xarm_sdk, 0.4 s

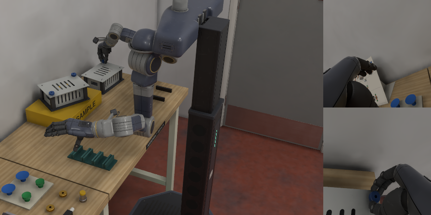R 569 -322 956, 0 1 -100, 83 -55 0, 17, tips 14 32 124, 24 63 125, 6 64 125, -10 42 56, -22 41 51. L 262 518 1077, 61 21 -77, -72 -26 -64, 96, tips 15 12 123, 21 -106 124, 4 -106 125, -13 -107 122, -28 -104 102. Base. Camera -513 1530 2009, 31 -79 -54, -92 -39 4
right.set_servo_cartesian([569.0, -321.7, 955.6, -179.9, -0.5, 56.4])
right.set_gripper_position(147)
right.move_thumb(14.1, 32.3, 123.7)
right.move_index(23.6, 63.5, 124.6)
right.move_middle(6.5, 64.4, 124.5)
right.move_ring(-10.3, 42.3, 56.2)
right.move_little(-21.8, 41.4, 51.4)
left.set_servo_cartesian([261.7, 518.2, 1076.9, -140.0, -0.1, -70.4])
left.set_gripper_position(850)
left.move_thumb(15.0, 12.0, 123.1)
left.move_index(21.1, -105.6, 124.2)
left.move_middle(4.0, -106.2, 125.3)
left.move_ring(-12.6, -106.9, 121.5)
left.move_little(-28.1, -104.4, 102.2)
base.move(0.0, 0.0, 0.0)

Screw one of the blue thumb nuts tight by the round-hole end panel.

right.set_servo_cartesian([570.1, -321.7, 956.0, -180.1, 0.1, 18.8])
right.set_gripper_position(17)
right.move_thumb(14.3, 35.1, 122.7)
right.move_index(23.6, 62.4, 124.0)
right.move_middle(6.5, 63.1, 124.0)
right.move_ring(-10.6, 42.5, 56.1)
right.move_little(-21.3, 41.4, 51.3)
left.set_servo_cartesian([262.2, 518.7, 1076.5, -140.0, -0.1, -70.4])
base.move(-0.1, 0.0, 0.0)
